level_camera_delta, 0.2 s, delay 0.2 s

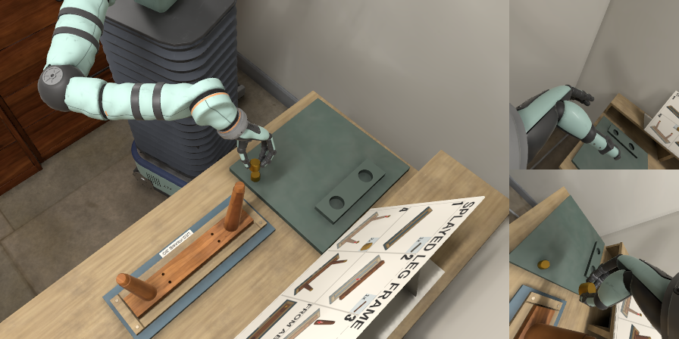R 17 837 541, 3 94 -35, 93 10 36, 17, tips 13 22 105, 18 52 106, 4 52 105. L 175 659 914, 1 39 -92, -98 -18 -9, 81, tips 13 10 103, 18 -89 104, 3 -89 105. Camera 1012, 2 85 53, 100 -2 0

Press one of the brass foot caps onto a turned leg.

R474457446496505506485t502515496i499489496m500495498 L500500500500500500500
